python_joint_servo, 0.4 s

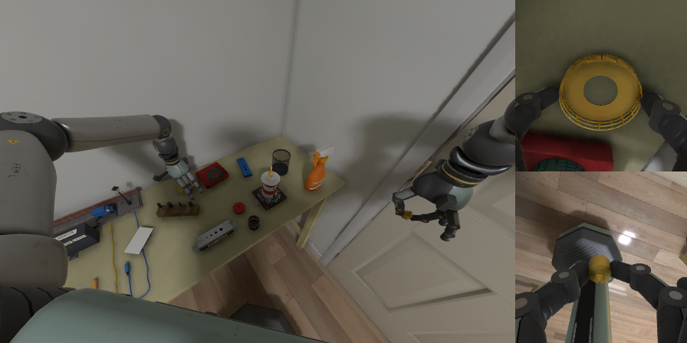R joints -25 130 27 124 -65 27 -100, 433 -339 234, 0 0 -100, -37 -93 0, 13, tips 0 -17 145, 23 78 146, 0 13 145, -23 77 145. L joints 100 49 -126 75 -63 13 -4, 576 439 23, 0 0 -100, 51 86 0, 70, tips 0 44 145, 23 -102 129, 0 -44 147, -23 -102 129. Torso joints 801. Base. Head 10 46. Camera 134 14 640, 68 12 -72, 17 -98 0
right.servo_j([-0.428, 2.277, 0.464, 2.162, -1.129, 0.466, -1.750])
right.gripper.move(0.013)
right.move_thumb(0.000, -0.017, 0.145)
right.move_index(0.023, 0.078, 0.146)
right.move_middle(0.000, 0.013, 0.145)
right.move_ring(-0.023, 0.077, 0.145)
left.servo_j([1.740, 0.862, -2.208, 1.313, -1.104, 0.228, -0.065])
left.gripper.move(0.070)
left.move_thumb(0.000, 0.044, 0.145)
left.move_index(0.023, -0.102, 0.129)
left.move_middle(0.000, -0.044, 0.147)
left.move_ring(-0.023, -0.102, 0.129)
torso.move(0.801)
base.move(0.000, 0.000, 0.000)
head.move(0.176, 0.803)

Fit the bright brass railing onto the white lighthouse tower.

right.gripper.move(0.000)
right.move_thumb(0.000, -0.002, 0.138)
right.move_index(0.023, 0.078, 0.145)
right.move_middle(0.000, -0.011, 0.133)
left.servo_j([1.760, 0.869, -2.203, 1.327, -1.124, 0.229, -0.064])
left.gripper.move(0.054)
left.move_thumb(0.000, 0.040, 0.145)
left.move_index(0.023, -0.096, 0.134)
left.move_middle(0.000, -0.030, 0.146)
left.move_ring(-0.023, -0.096, 0.134)
head.move(0.174, 0.802)
